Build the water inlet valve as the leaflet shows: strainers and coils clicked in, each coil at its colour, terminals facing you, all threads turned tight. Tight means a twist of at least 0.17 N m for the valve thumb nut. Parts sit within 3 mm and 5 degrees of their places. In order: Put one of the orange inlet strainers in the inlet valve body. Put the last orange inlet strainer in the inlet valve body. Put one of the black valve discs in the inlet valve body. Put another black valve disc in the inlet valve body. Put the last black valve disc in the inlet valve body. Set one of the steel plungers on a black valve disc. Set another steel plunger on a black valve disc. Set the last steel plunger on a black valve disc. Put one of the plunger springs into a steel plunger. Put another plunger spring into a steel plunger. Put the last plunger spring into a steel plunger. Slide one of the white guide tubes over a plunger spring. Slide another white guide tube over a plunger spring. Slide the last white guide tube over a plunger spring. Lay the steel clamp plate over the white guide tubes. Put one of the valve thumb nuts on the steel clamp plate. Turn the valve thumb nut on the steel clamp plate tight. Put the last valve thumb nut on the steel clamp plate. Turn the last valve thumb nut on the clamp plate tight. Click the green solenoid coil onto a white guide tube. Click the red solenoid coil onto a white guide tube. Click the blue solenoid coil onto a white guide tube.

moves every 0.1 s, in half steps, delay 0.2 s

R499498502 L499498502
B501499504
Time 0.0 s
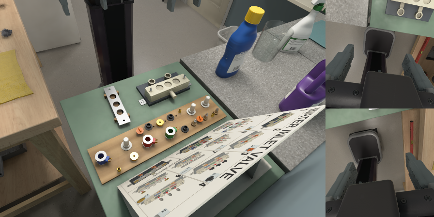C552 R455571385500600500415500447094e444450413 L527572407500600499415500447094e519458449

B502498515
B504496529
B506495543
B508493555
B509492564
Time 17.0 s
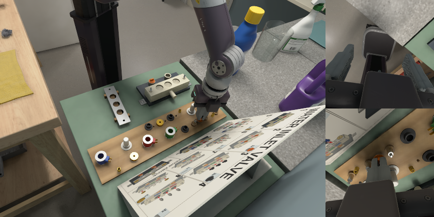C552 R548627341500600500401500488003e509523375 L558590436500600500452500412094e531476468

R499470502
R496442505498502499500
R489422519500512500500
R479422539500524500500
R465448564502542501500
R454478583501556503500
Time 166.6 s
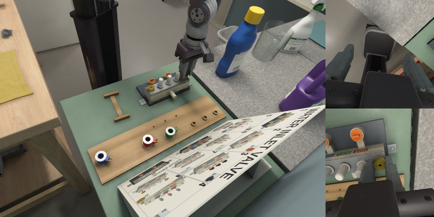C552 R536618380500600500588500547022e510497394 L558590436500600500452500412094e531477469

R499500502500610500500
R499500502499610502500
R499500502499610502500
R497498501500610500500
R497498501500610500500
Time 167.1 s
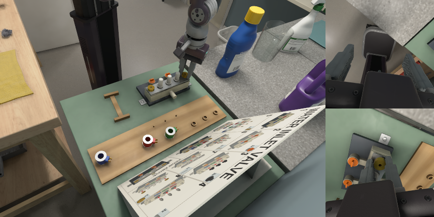C552 R536618380500600500586500448022e510497394 L558590436500600500452500412094e531477469

R497498503500612500500
R497498503500612500500
R497498503500610500500
R497498503500610500500
R497498503500610500500
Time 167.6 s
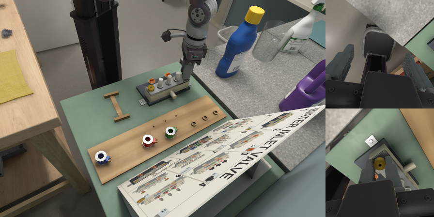C552 R536618380500600500498500400022e510497394 L559590436500600500452500412094e531477469

R497498503500610500500
R499498504500610500500
R499498504502612501500
R499498504502612501500
R499498504500610500500
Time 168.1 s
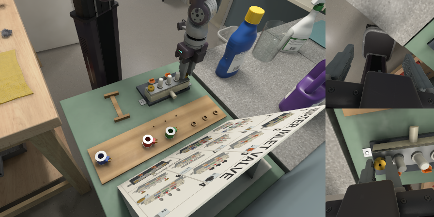C552 R536618380500600500413500451022e510497394 L558590436500600500452500412094e531477469

R499498504500610500500
R499498504500610500500
R499498504500610500500
R499498504500610500500
R499498504500612500500
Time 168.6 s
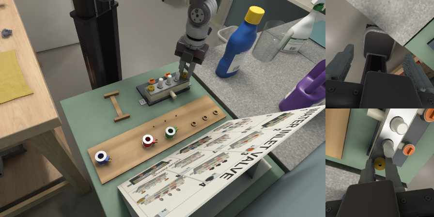C552 R536618380500600500414500550022e510497394 L558590436500600500452500412094e531477469

R499498504500612500500
R499498502500610500500
R499498502500602500500
R499498502500564500500
R499498502500524500500
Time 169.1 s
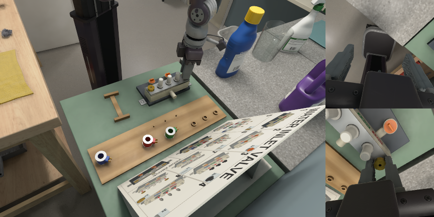C552 R536618380500600500500500600022e510497394 L558590436500600500452500412094e531477469

hold
hold
R499498502500498500510
R499498502500498500505
hold
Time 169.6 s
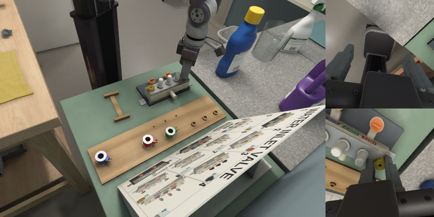C552 R536618380500600500529500596022e510497394 L558590436500600500452500412094e531477469

hold
R499498502500492500500
R499498502500452500500
R499498502500406500500
R499498502500384500500
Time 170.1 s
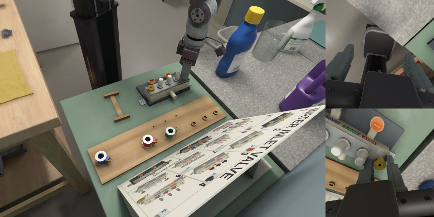C552 R536618380500600500526500597027e510497394 L558590436500600500452500412094e531477469

R499496502500382500500
R499496502500382500500
R499496502500382500500
R499498502500382500500
R497498501502380501500
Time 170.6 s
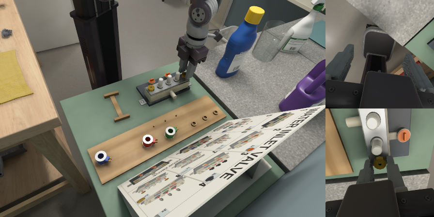C552 R536618380500600500432500574027e510497394 L558590436500600500452500412094e531477469

R497498501502380501500
R499498502501382498500
R499498502501382498500
R497498501500382500500
R497498501500382500500
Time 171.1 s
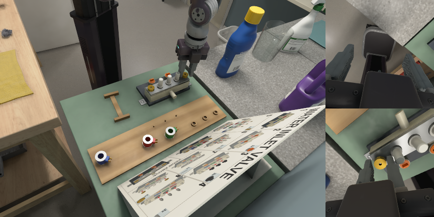C552 R536617380500600500404500471027e509497394 L558590436500600500452500412094e531477469

R499498502500382500500
R499498502500382500500
R499498502500380500500
R499500502500380500500
R497500501500382500500
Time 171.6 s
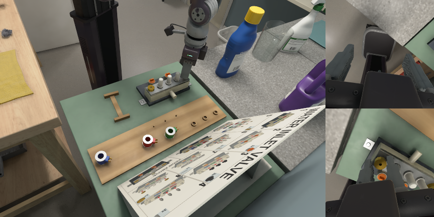C552 R536617380500600500484500401027e509497394 L558590436500600500452500412094e531477469

R497500501500382500500
R499500502501382498500
R499500502501382498500
R497498501498382499500
R499498502498382499500
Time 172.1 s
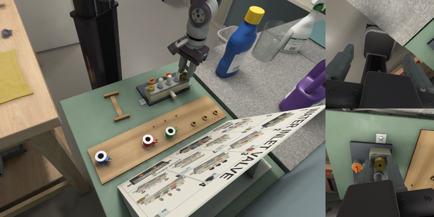C552 R536618380500600501582500442027e510497394 L558590436500600500452500412094e531477469

R499498502500382500500
R499498502500380500500
R497498501501388498500
R497498501501430498500
R497498501500472500473
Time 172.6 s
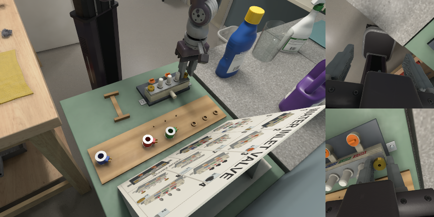C552 R536618380500600500588500548027e510497395 L558590436500600500452500412094e531477469

hold
hold
hold
R499498502500508500500
R499498502500546500500
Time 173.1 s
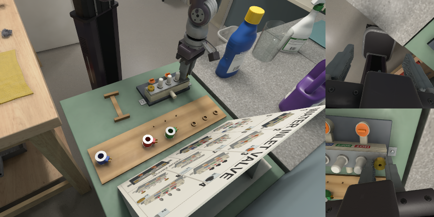C552 R536618380500600500567500574023e509497394 L558590436500600500452500412094e531477469

R499498502500588500500
R499498502500608500500
R499498502500610500500
R499498502500610500500
R499498502500610500500
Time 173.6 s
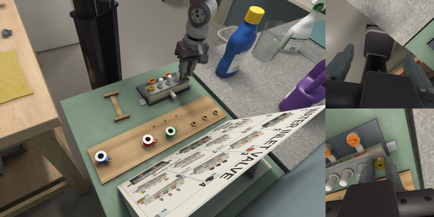C552 R536618380500600500596500528023e509497394 L558590436500600500452500412094e531477469

R499498502499610502500
R499498502499610502500
R499498502500610500500
R499498502500610500500
R497498501500612500500
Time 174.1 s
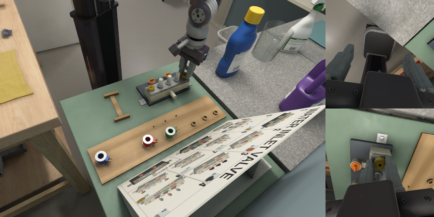C552 R536618380500600500573500432023e509497394 L558590436500600500452500412094e531477469

R497498501500612500500
R499498502500610500500
R499498504500610500500
R499498504500610500500
R499498504500610500500
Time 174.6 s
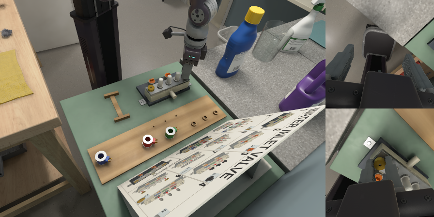C552 R536618380500600500478500403023e509497394 L558590436500600500452500412094e531477469

R499498504500610500500
R499498504500610500500
R499498504499612502500
R499498504499612502500
R499498504500610500500
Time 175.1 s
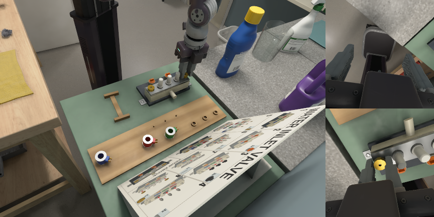C552 R536618380500600500405500470023e509497394 L558590436500600500452500412094e531477469

R499498504500610500500
R499498502500610500500
R499498502500610500500
R499498502498610499500
R499498502498610499500
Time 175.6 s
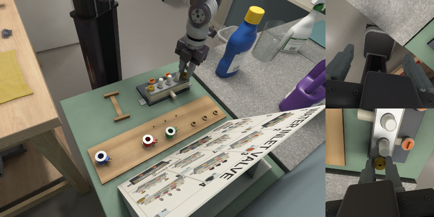C552 R536618380500600500426500567022e509498394 L558590436500600500452500412094e531477469

R499498502500610500500
R499498502500604500500
R499498502500566500500
hold
hold
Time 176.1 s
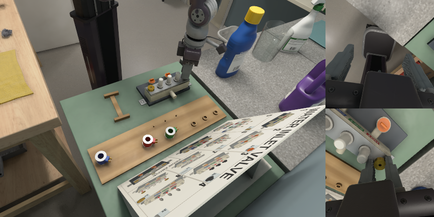C552 R536618380500600500518500598022e509498394 L558590436500600500452500412094e531477469

hold
R499498502500500500510
R499498502500500500505
hold
hold
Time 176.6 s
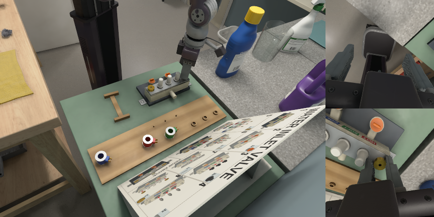C552 R536618380500600500528500596032e509498394 L558590436500600500452500412094e531477469

R499498504500474500500
R499498504500430500500e507498498 Le500502500
R499498502500398500500
R499496502501388498500
R499496502501388498500
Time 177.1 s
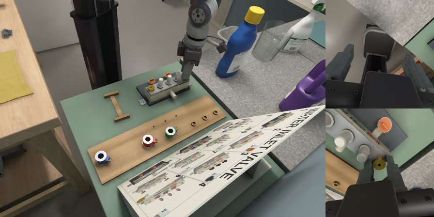C552 R536618380500600500494500600027e510497394 L558590436500600500452500412094e531477469

R497496501500388500500
R497496501500388500500
R499496502500388500500
R499498502500388500500
R499498502500388500500
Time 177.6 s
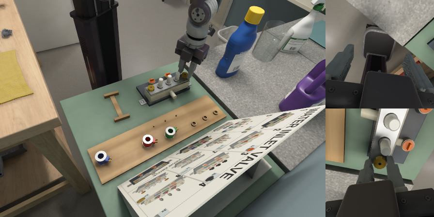C552 R536617380500600500410500544027e510497394 L558590436500600500452500412094e531477469

R497498501500386500500
R497498501500386500500
R499498502500388500500
R499498502500388500500
R499498502500388500500
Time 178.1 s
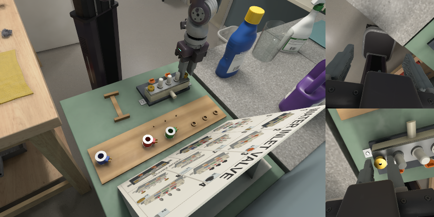C552 R536617380500600500418500443027e510497394 L558590436500600500452500412094e531477469

R497498501500388500500
R497498501500388500500
R499498502500388500500
R499500502500388500500
R499502502500386500500
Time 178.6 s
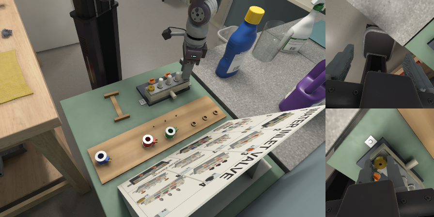C552 R536617380500600500509500400027e510497394 L558590436500600500452500412094e531477469

R497500501500386500500
R497500501500388500500
R499500502500388500500
R499500502500388500500
R497498501500412500500
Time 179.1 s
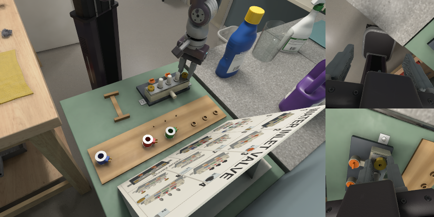C552 R536618380500600500592500460027e510497394 L558590436500600500452500412094e531477469

R497498501501456498500
R497498501501486498473
hold
hold
hold
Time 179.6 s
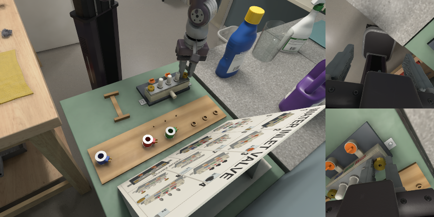C552 R536618380500600501599500511023e510497394 L558590436500600500452500412094e531477469

R499498502498526499500
R499498502497572501500
R499498502500602500500
R497498501500612500500
R497498501500612500500
R497498501500612500500
